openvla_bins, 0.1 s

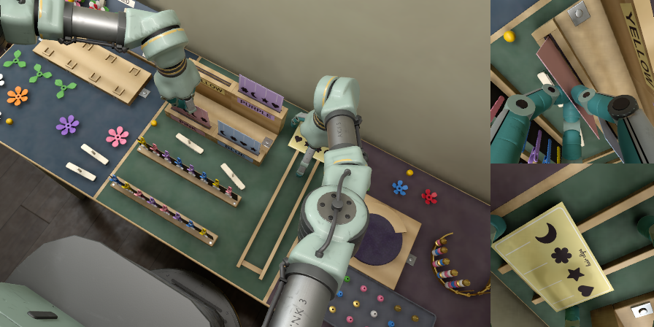R 166 -39 967, -4 36 93, -100 3 -5, 136, tips 0 -76 146, 65 38 147, -66 38 146. L -134 -137 899, 5 35 94, 51 -82 28, 0, tips 0 7 147, 7 -4 146, -7 -4 146. Base. Camera 897, 3 -36 -93

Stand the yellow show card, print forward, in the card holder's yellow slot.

128 128 128 128 128 128 243 128 129 128 128 128 128 128 128 128 128 128 129 128 127 128 0 128 128 128 128 128 128 128 128 128 128 128 128
